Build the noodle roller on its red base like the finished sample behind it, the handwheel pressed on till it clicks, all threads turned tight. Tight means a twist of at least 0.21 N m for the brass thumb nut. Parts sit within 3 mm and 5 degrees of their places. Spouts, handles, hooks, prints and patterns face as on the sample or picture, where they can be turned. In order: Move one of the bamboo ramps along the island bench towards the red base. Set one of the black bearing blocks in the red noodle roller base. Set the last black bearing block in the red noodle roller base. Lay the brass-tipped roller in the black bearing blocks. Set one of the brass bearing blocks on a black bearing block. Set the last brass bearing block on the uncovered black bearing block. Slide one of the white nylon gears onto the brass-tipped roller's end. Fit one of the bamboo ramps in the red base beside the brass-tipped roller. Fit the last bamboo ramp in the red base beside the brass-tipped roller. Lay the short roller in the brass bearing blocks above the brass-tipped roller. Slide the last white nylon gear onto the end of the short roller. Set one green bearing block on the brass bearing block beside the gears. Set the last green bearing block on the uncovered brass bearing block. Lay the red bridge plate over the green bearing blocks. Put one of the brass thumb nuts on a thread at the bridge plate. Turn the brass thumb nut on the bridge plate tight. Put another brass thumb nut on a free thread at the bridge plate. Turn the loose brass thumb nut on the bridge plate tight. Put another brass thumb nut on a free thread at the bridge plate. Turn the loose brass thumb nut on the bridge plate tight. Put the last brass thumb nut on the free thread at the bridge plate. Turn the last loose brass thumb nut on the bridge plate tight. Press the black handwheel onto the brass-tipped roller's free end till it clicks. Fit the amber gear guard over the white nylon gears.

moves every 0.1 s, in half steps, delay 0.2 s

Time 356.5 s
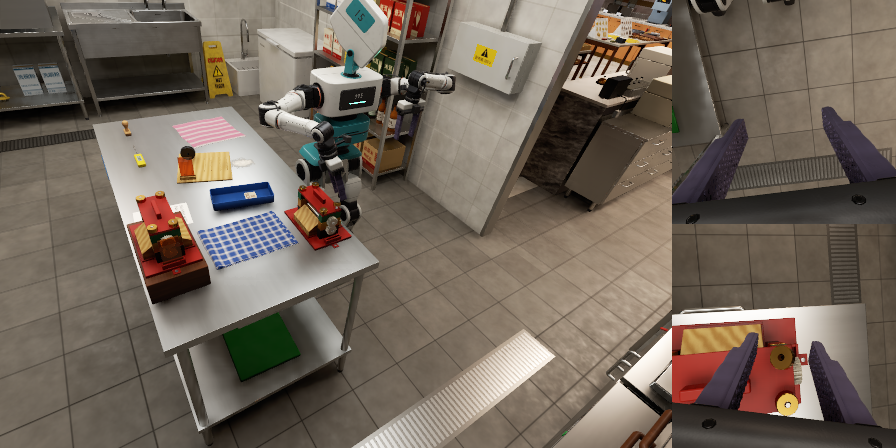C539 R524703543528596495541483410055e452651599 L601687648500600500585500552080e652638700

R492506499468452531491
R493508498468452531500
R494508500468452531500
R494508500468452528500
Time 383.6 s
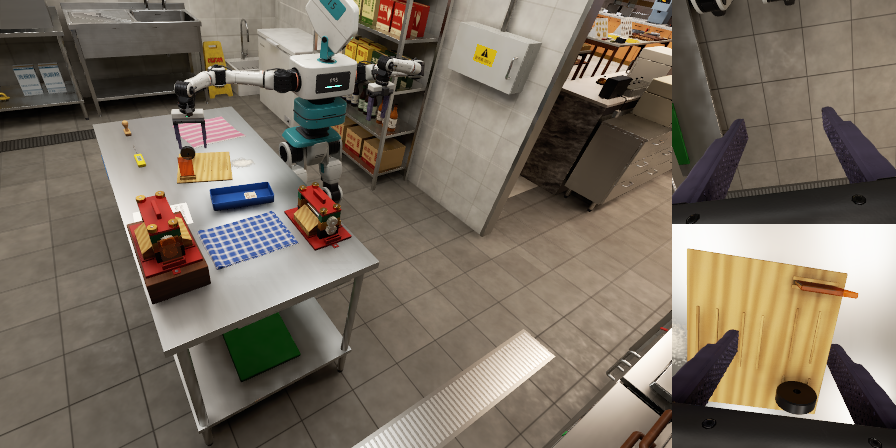C539 R355717646500600500403500475096e372658718 L569687701500600500585500552080e621638753

B453500500
B461500500
B471500500
B481500500
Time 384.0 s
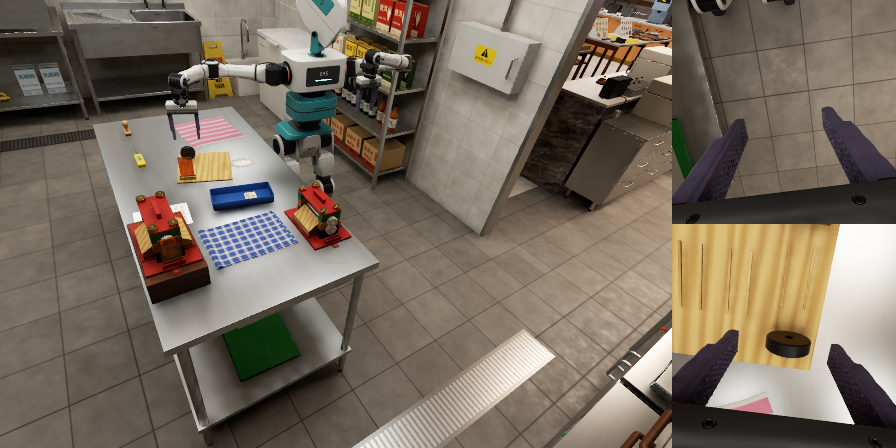C539 R344717664500600499403500475096e361658737 L558687719500600500585500552080e610638771

B492500500
hold
hold
hold
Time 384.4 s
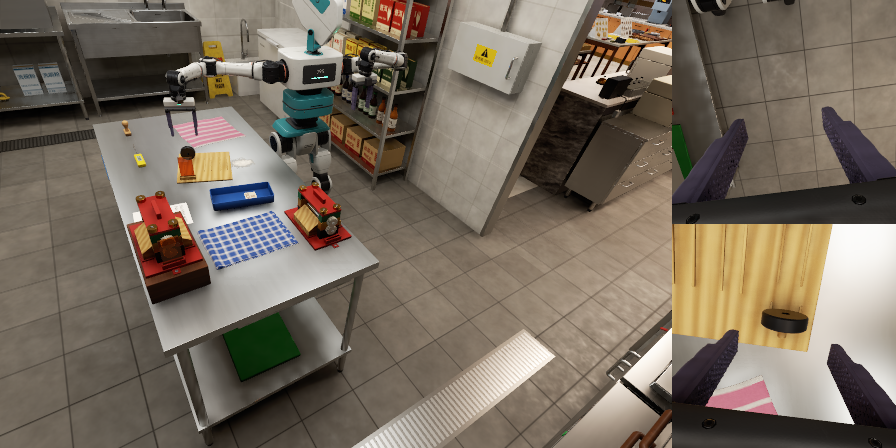C539 R341717668500600499403500475096e359658741 L556687724500600500585500552080e607638775

hold
R500520500
R499542498
R499558498
